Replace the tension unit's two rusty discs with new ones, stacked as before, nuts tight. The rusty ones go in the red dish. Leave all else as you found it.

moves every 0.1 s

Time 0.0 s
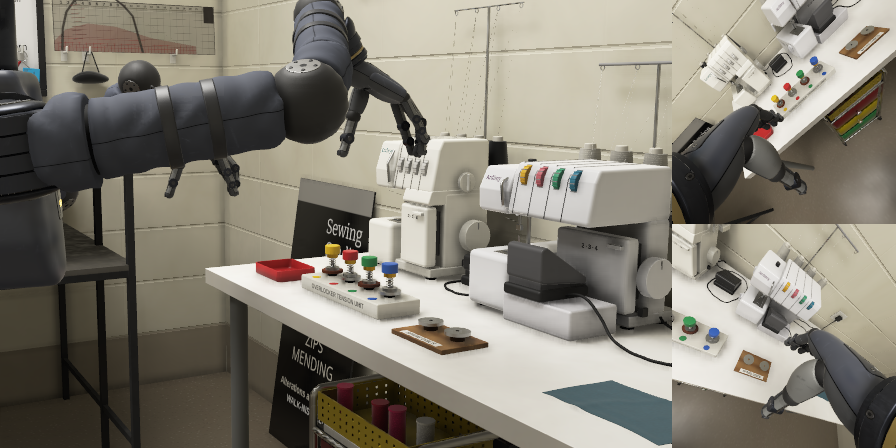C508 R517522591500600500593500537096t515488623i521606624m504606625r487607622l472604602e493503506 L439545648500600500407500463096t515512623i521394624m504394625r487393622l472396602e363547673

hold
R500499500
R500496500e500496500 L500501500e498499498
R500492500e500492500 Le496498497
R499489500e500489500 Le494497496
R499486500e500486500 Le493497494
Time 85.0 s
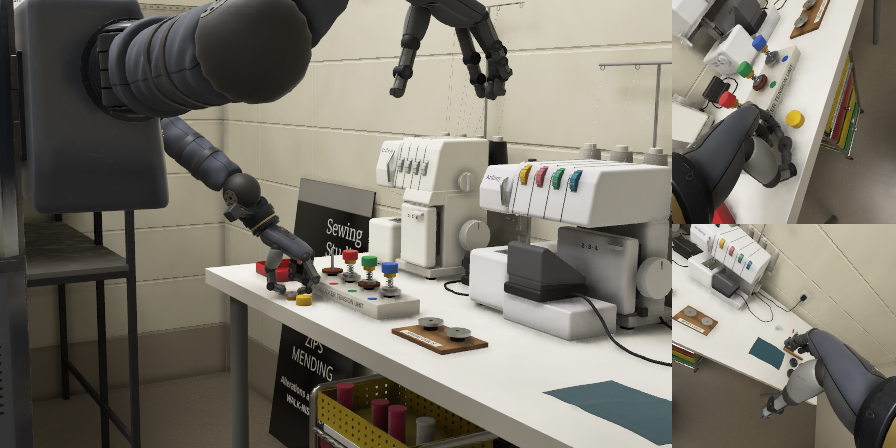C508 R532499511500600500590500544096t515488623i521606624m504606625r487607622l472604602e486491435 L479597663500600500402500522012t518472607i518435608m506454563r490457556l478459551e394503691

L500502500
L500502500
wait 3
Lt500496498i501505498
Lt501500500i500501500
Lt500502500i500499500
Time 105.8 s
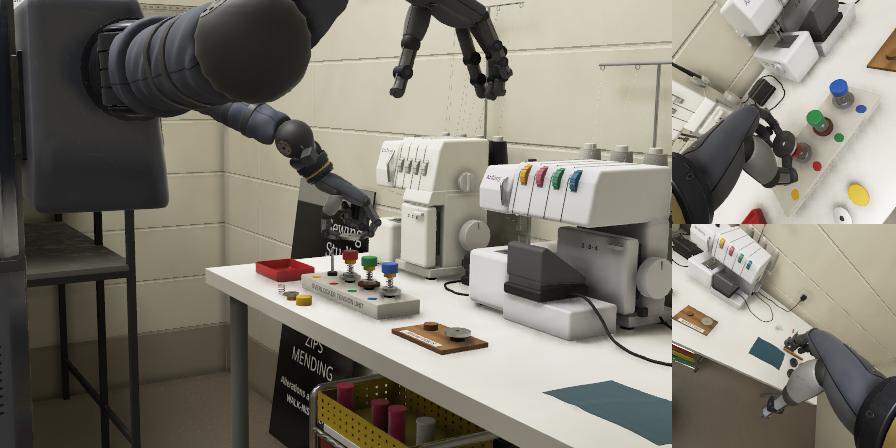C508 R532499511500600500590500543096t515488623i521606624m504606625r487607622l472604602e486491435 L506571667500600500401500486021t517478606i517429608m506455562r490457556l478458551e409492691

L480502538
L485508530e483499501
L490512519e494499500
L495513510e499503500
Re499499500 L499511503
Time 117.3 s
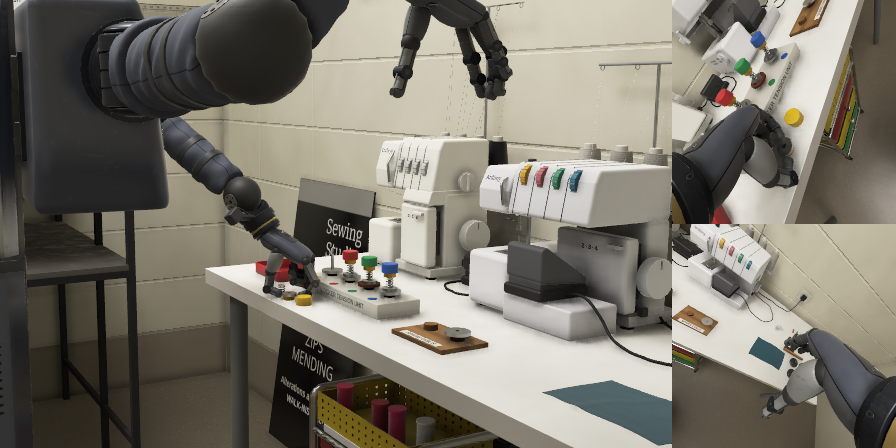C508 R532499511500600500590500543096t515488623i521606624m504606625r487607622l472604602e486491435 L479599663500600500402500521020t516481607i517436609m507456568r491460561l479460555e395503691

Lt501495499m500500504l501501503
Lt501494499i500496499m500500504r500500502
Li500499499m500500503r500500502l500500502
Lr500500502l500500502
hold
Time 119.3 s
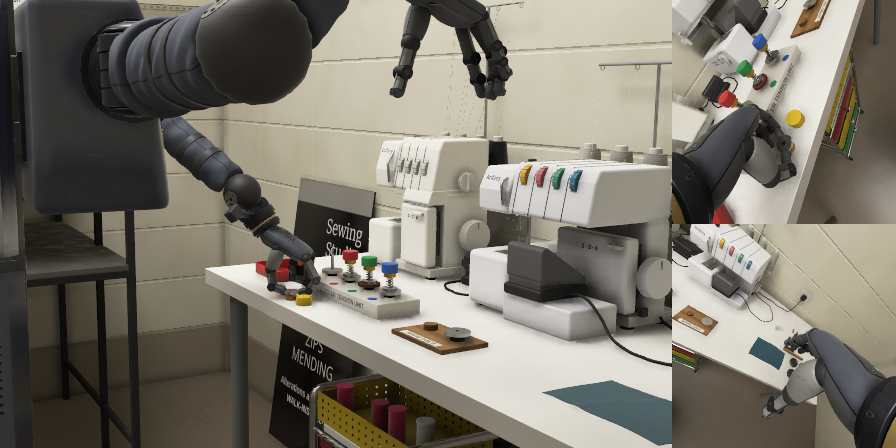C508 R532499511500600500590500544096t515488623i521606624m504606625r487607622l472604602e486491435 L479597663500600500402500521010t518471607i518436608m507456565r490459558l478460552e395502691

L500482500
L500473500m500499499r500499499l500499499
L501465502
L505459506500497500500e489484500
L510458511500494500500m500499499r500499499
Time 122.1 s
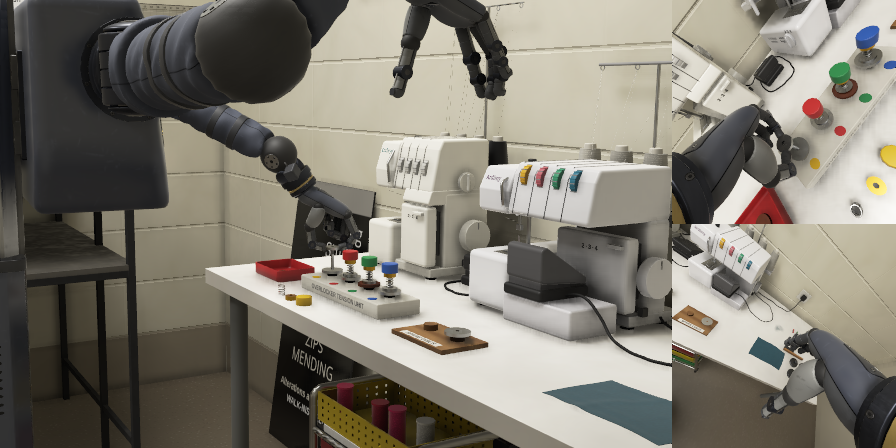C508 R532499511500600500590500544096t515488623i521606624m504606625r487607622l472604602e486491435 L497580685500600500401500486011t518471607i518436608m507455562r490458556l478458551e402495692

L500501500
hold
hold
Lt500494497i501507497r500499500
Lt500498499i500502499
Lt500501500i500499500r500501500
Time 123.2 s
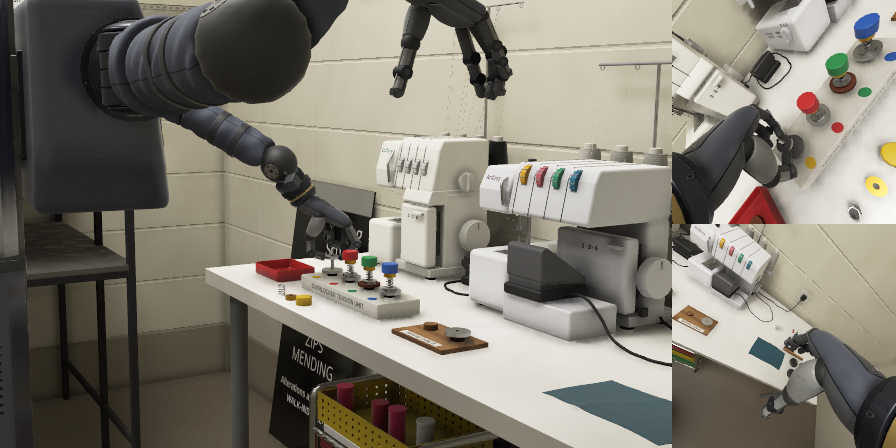C508 R532499511500600500590500544096t515488623i521606624m504606625r487607622l472604602e486491435 L497585684500600500401500486014t518473607i517434608m507455562r490458556l478459551e404498692

L500512500t500499500
L500507500
L500504500
hold
hold
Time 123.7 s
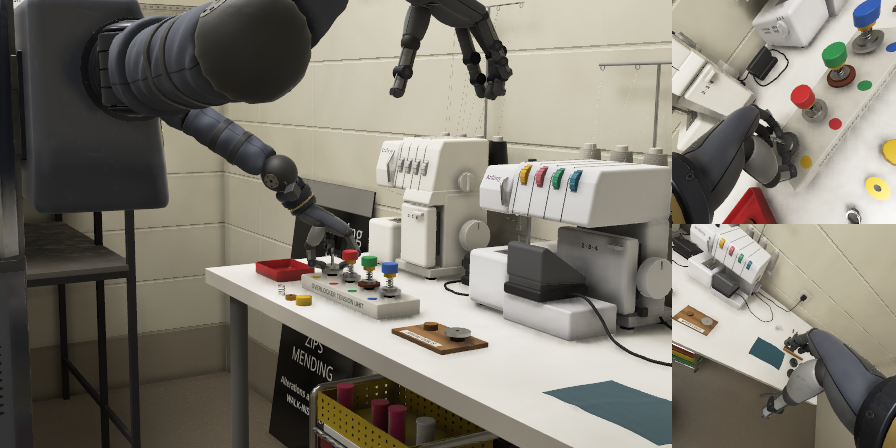C508 R532499511500600500590500544096t515488623i521606624m504606625r487607622l472604602e486491435 L497589684500600500401500486014t518473607i517434608m507455562r490458556l478459551e405499691

Lt499504500i499496500
Lt499506500i499493499m500501505r500500503l500501501
Lt499506499i499493499m500502507r500501504l501502505
Lt500502500m500502507r500501507l500501504
L500499500t500499500i500500501m500500506l500501503
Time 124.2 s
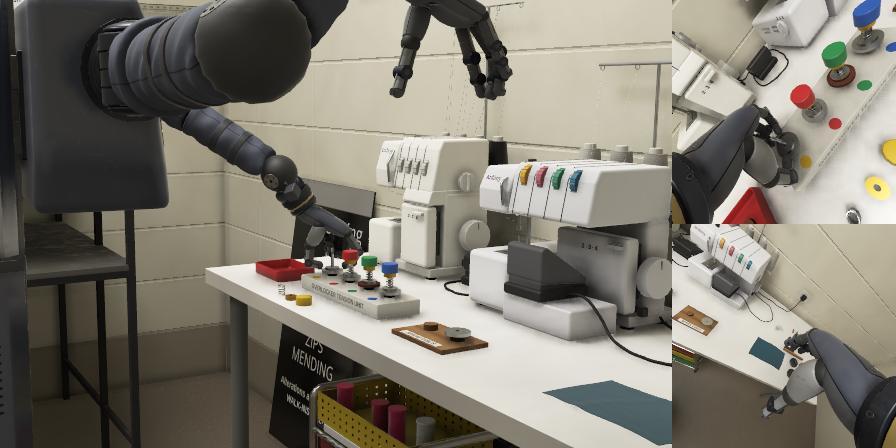C508 R532499511500600500590500544096t515488623i521606624m504606625r487607622l472604602e486491435 L497589684500600500401500486023t517479606i517427607m507457569r490459561l478460555e405500691

L499496500i500501501m500500505r500501504l500500502
L500490500r500500502
L500482500r500500502l501500502
L500475499
Re500501500 L498471499l500500502e491486501
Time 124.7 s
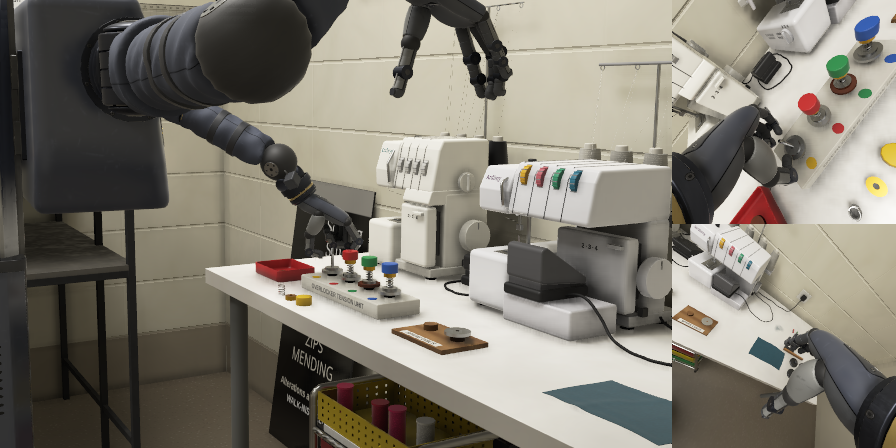C508 R532499511500600500590500544096t515488623i521606624m504606625r487607622l472604602e486491435 L497582684500600500401500486020t517478607i517428608m507457574r491460565l479461558e402497692

L494472498500502500500
L485481492500507500500l500500501
L476490487500511501500
L467497483500514501500
L462503481500516500500
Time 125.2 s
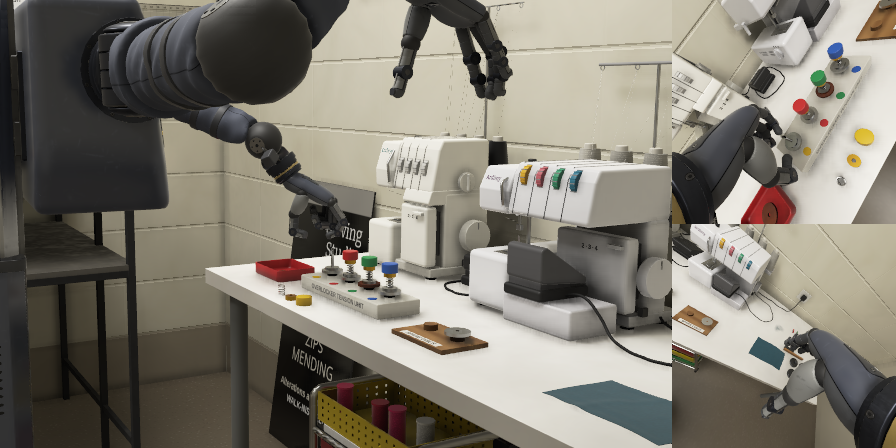C508 R532499511500600500590500544096t515488623i521606624m504606625r487607622l472604602e486491435 L489573680500600500400500498020t517478607i517428608m507457574r491460566l478461559e391493692

L464514481499515500500
L470523484499513500500
L480530490500509500500
L489531495500505500500
L496526498
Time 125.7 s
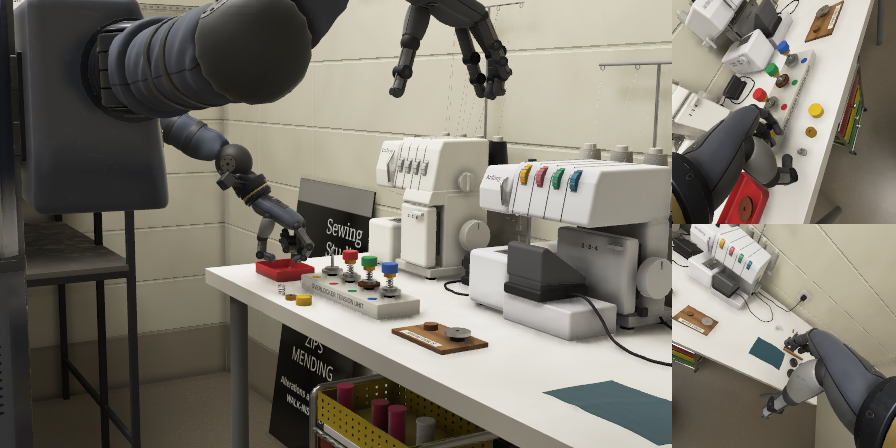C508 R532499511500600500590500544096t515488623i521606624m504606625r487607622l472604602e486491435 L474585672501600500402501521020t517478607i517428608m507457574r491460566l478461559e383497690

L498519499
L499511499
L500505500500500500500
hold
hold
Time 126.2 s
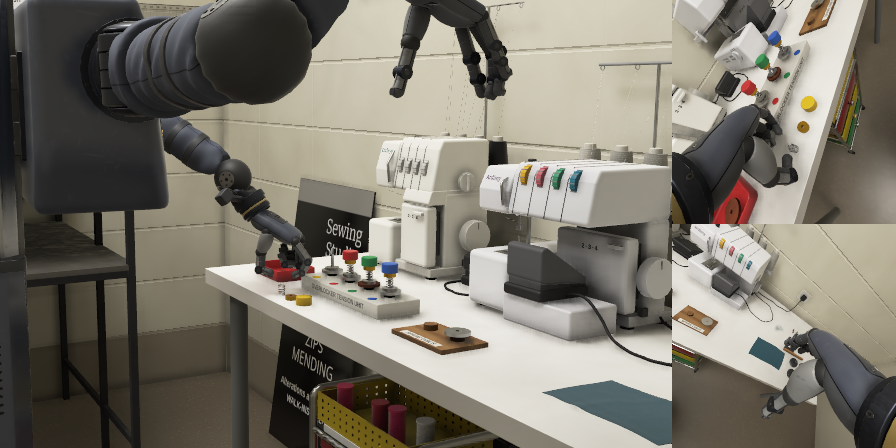C508 R532499511500600500590500544096t515488623i521606624m504606625r487607622l472604602e486491435 L473591672500600500402500521020t517478607i517428608m507457574r491460566l478461559e385498691

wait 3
L500503500
L500507500
L500511500
L500514500
L499514500e504507500
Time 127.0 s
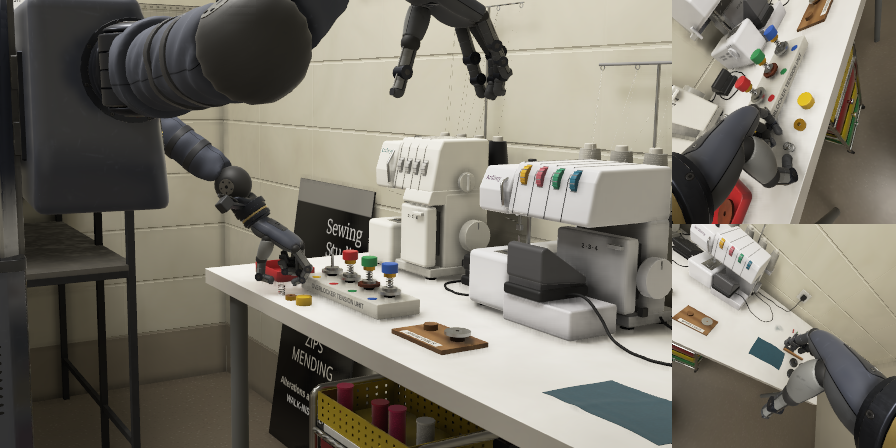C508 R532499511500600500590500544096t515488623i521606624m504606625r487607622l472604602e486491435 L473594672500600500402500521020t517478607i517428608m507457574r491460566l478461559e388499691

L499510500e501509499
L500506500
L500503500
hold
L500501500
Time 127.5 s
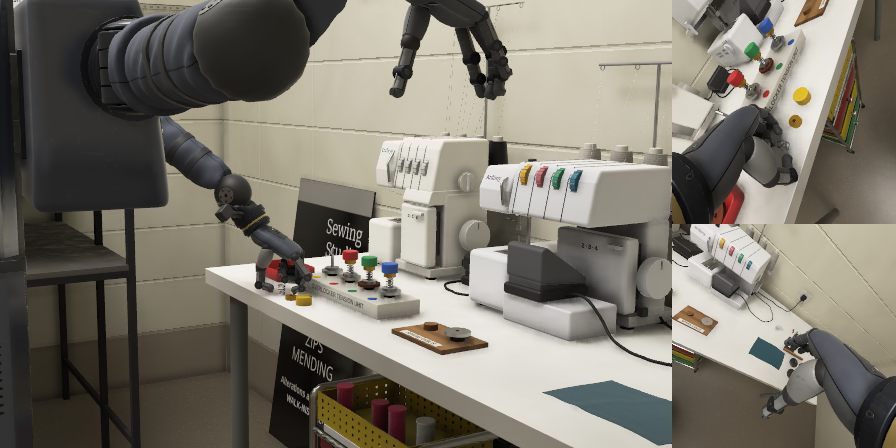C508 R532499511500600500590500543096t515488623i521606624m504606625r487607622l472604602e485491435 L473599672500600500402500521020t517478607i517428608m507457574r491460566l478461559e388502691

hold
hold
Lt501496500i501505500
Lt501495500
Li501505500
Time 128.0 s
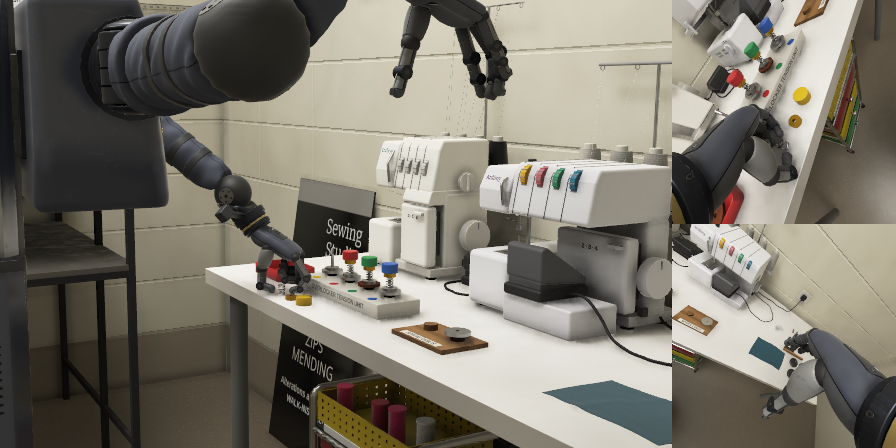C508 R532499511500600500590500543096t515488623i521606624m504606625r487607622l472604602e485491435 L473599672500600500402500521015t517474607i517432608m507457574r491460566l478461559e388502691

Li500505500
Lt500499500i500505500
Lt500498500i501505500
Lt500497500i501505500
Lt500496500i501505500
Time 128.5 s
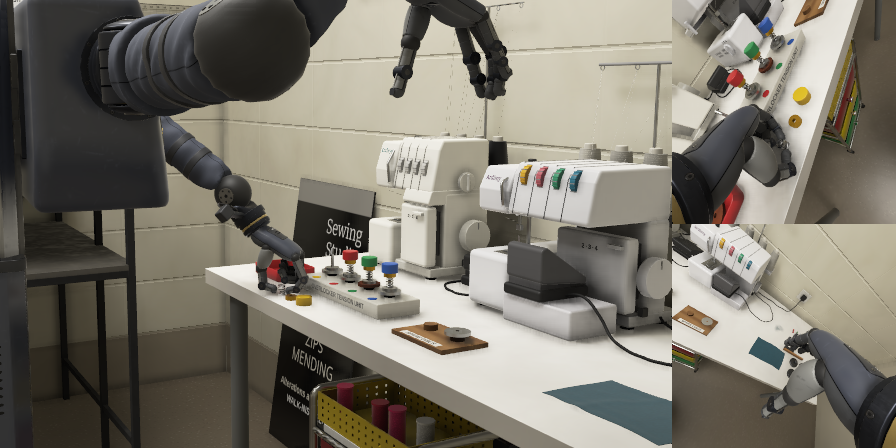C508 R532499511500600500590500544096t515488623i521606624m504606625r487607622l472604602e485491435 L473599672500600500402500521007t518470607i518440608m507457574r491460566l478461559e388502691

Lt500496500i500505500
Lt500496500i500505500
Lt500501499i500501499
Lt501499498i501503498m500500499r500500499l500500499
Lt501497498i501503497m500500497r500500497l501500497
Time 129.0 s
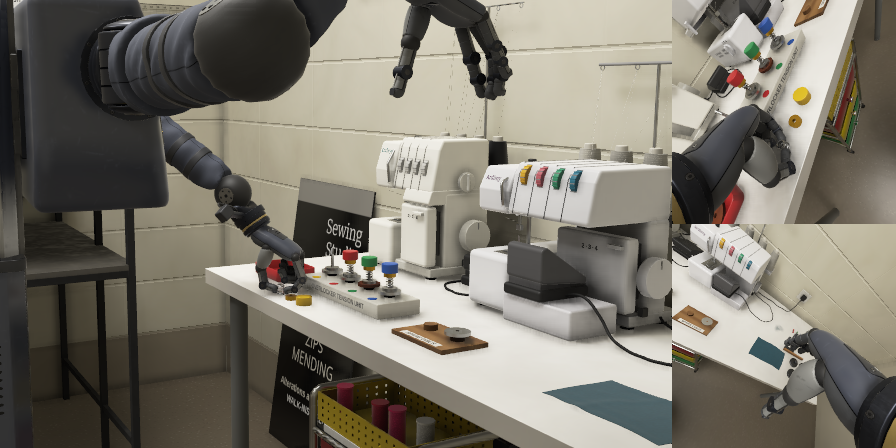C508 R532499511500600500590500544096t515488623i521606624m504606625r487607622l472604602e485491435 L473599672500600500402500521004t518469606i519443608m507457574r491460566l478461559e388502691

Lt500496498i500504498
Li500504498m500500497r500500497l501500498
Lm500500497r499500497l500500498
Lt500498499i501505498m500500497l500500498
L500499500m500500497r500500497l500500498
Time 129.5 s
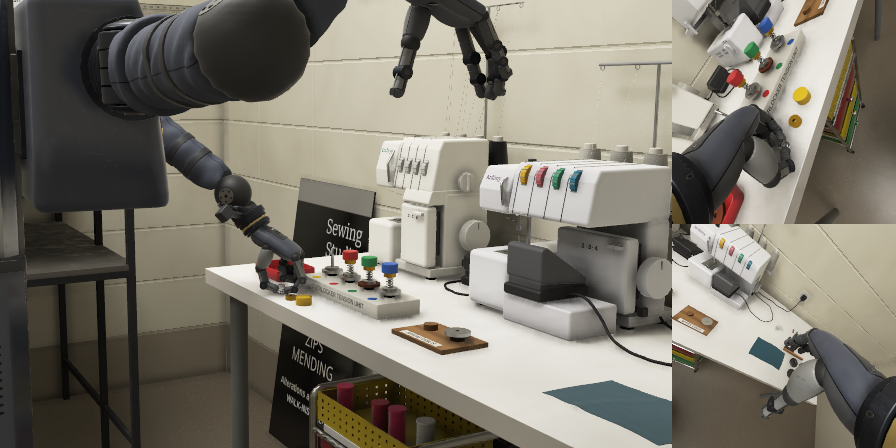C508 R532499511500600500590500544096t515488623i521606624m504606625r487607622l472604602e485491435 L473599672500600500402500521003t518467606i518443608m507457569r490460561l479460555e388502691

L500497500
L500494500m500500497r500499498l500499498
L500488500
L500482500
L500474500t499498499m500499499r500499499l500499499
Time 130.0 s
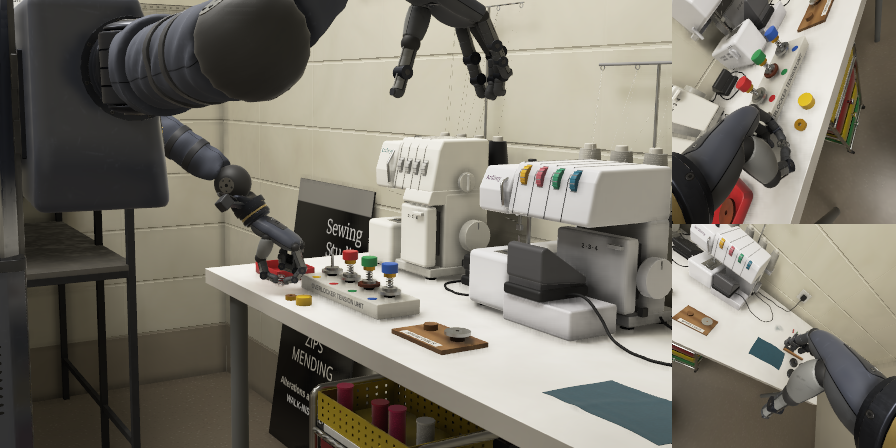C508 R532499511500600500590500544096t515488623i521606624m504606625r487607622l472604602e485491435 L473593672500600500402500521002t518467606i518443608m507457565r490459558l478459552e386500691

L501467500
L506459503500497500500
L512456506500495501500
L522463511500491501500
L530475514500487500500
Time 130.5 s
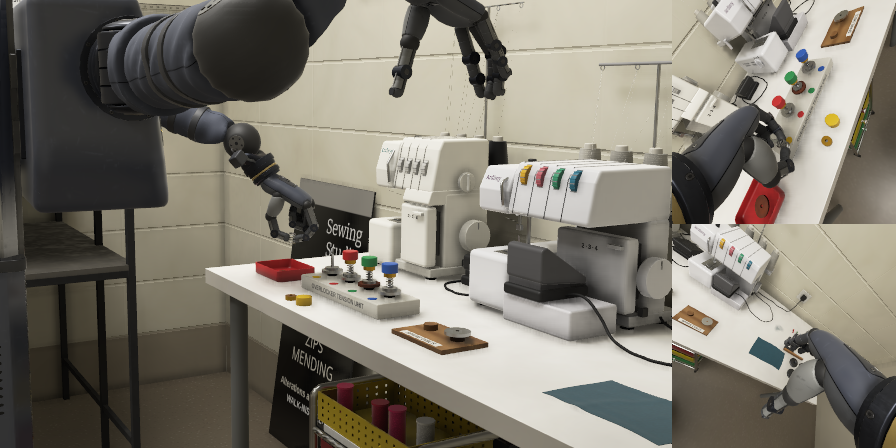C508 R532499511500600500590500544096t515488623i521606624m504606625r487607622l472604602e485491435 L480572675500600500401500511003t518467606i518443608m507456564r490458557l478459552e381496690

L535488517500485500500e528496505
L535497518500485500500e532497504
L530502515500487500500e530500502
L523507511500489500500e524501501
L514510507501493499500
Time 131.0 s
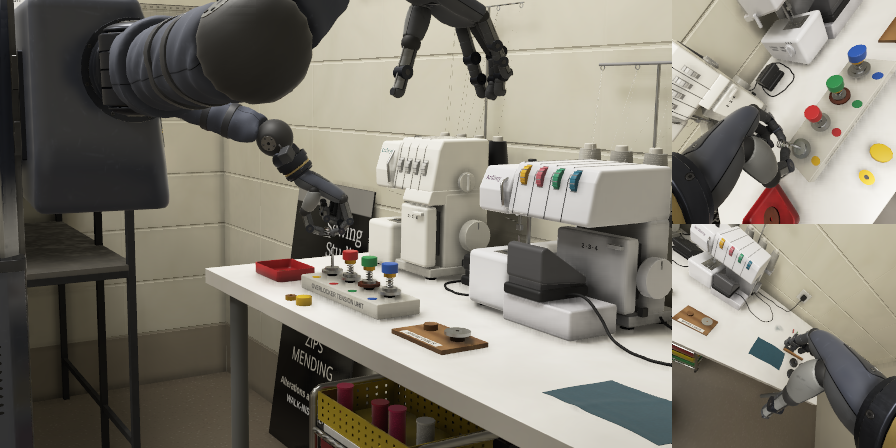C508 R532499511500600500590500544096t515488623i521606624m504606625r487607622l472604602e486491435 L495572683499600499401499489003t517467606i518443608m507456564r490458557l478459552e396495692

L507512504501497499500
L503509502
L501505501
L500502500500500500500
hold
hold
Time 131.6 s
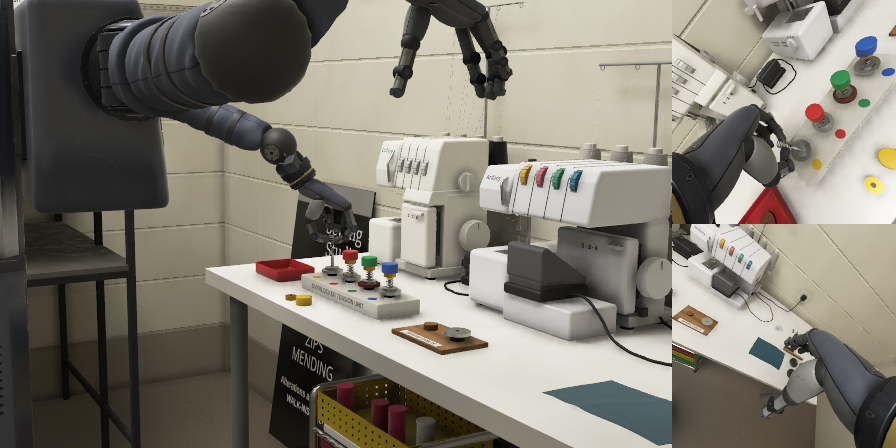C508 R532499511500600500590500544096t515488623i521606624m504606625r487607622l472604602e486491435 L497576684500600500401500486003t517467606i518443608m507456564r490458557l478459552e399497692

hold
L501501500
L502502501
L501503501
L500503500
L500504500
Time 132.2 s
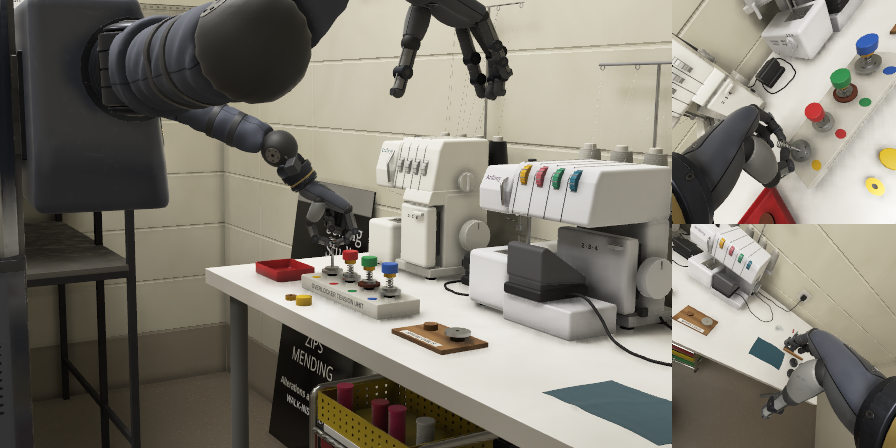C508 R532499511500600500590500543096t515488623i521606624m504606625r487607622l472604602e486491435 L497577684500600500401500486003t517467606i518443608m507456564r490458557l478459552e400497692

L500503500
L500503500
L500502500
hold
hold
L500503500
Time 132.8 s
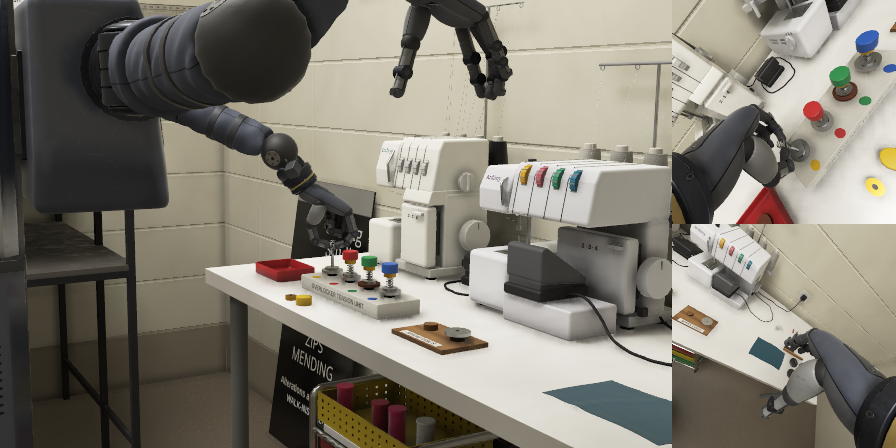C508 R532499511500600500590500544096t515488623i521606624m504606625r487607622l472604602e486491435 L497578684500600500401500486003t517467606i518443608m507456564r490458557l478459552e400498692

L500507500
L500513500
L500516500
L500515500
L500512500
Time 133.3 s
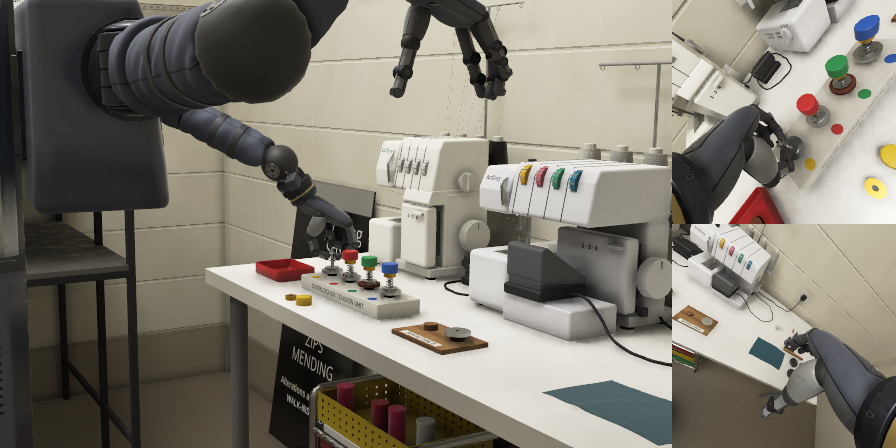C508 R532499511500600500590500544096t515488623i521606624m504606625r487607622l472604602e486491435 L497584684500600500401500486003t517467606i518443608m507456564r490458557l478459552e402500692

L500507500
L500504500
L500501500
hold
hold
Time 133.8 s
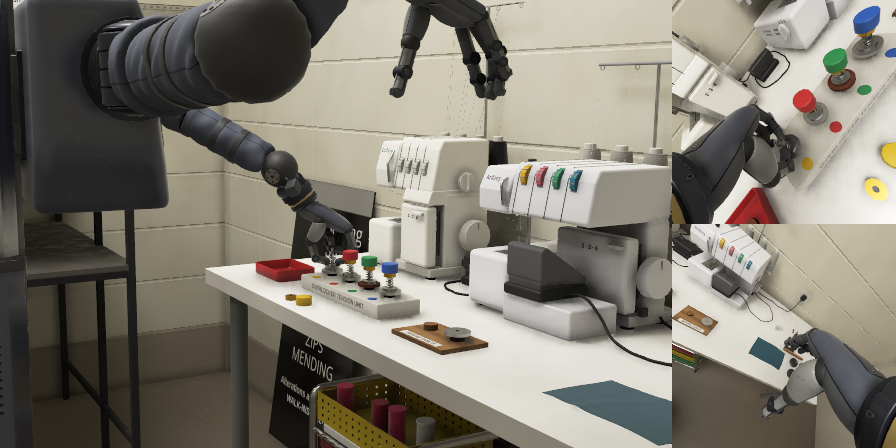C508 R532499511500600500590500544096t515488623i521606624m504606625r487607622l472604602e486491435 L497587684500600500401500486003t517467606i518443608m507456564r490458557l478459552e403501691

Lt500499499
Lt500499500i500502499
Lt500501500i500499500
Lt500502500i500498500
Lt500504500i500497500
Lt500505501i500496500
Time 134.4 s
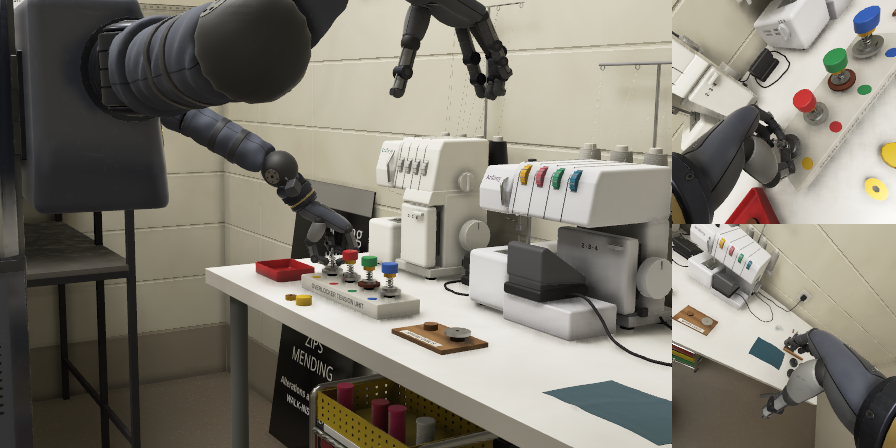C508 R532499511500600500590500544096t515488623i521606624m504606625r487607622l472604602e486491435 L497587684500600500401500486005t518468607i518441608m507456564r490458557l478459552e403501691

Lt499509501i498489500m500501504r500500503l500500502
Lt499505500m500500506r500501504l500500503
Li499494499m500500506l501502505
Lt500500499m499500505l500501503
Lm499500504r500500502
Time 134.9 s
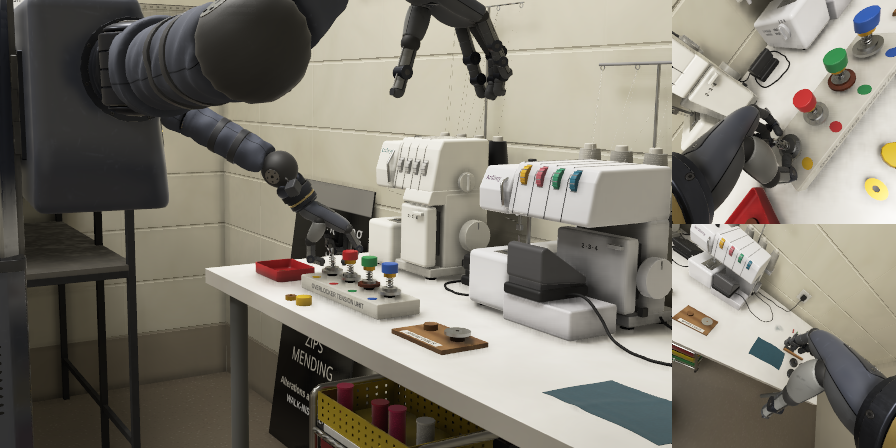C508 R532499511500600500590500544096t515488623i521606624m504606625r487607622l472604602e486491435 L497587684500600500401500486018t517476607i517430608m507456571r490459561l479460556e403501691

L500496500l500500502
L500491500r500500502
L500483500r500500502
L499478499r500500502l500500501
L497477498500501500500r500500502
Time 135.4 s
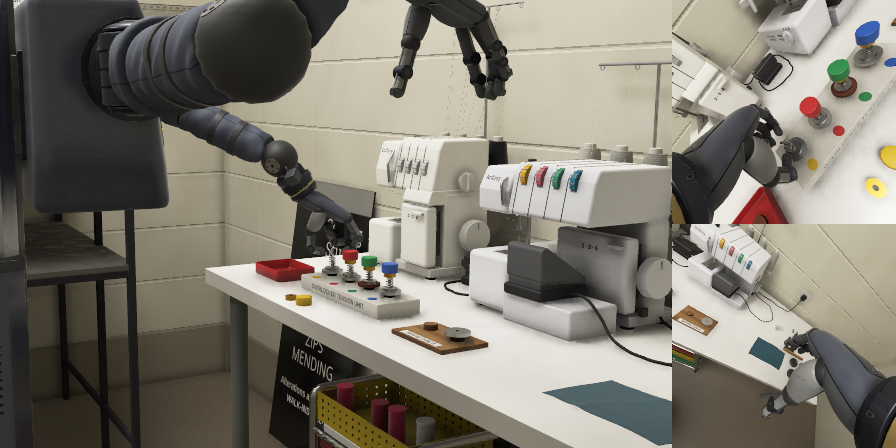C508 R532499511500600500590500544096t515488623i521606624m504606625r487607622l472604602e486491435 L497581684500600500401500486018t517476606i517430608m506456574r490459564l478460558e401499692

L495481494500502500500e492490501
L490490488500506500500l501501501
L484500481500509500500
L477507475500512500500
L474511471500514500500
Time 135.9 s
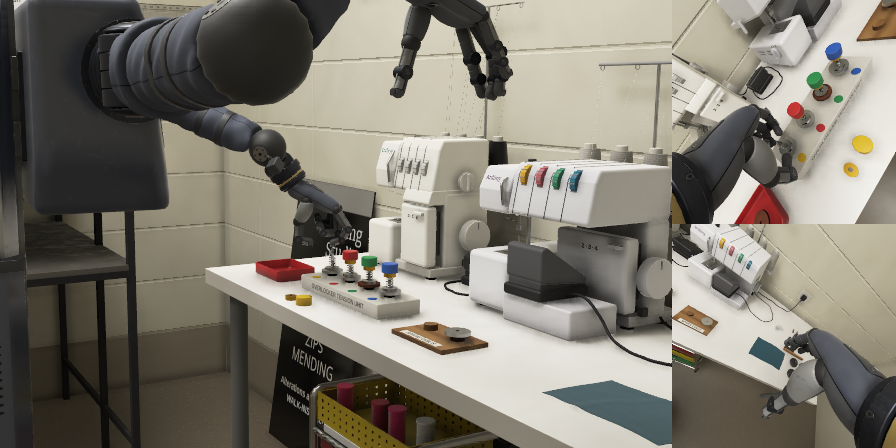C508 R532499511500600500590500544096t515488623i521606624m504606625r487607622l472604602e486491435 L490577676501600500400501499018t517476606i517430608m506456574r490459566l479461560e394497692

L473514471500515500500
L476516473499514501500
L482519479499510501500
L487521486500507500500
L493519492
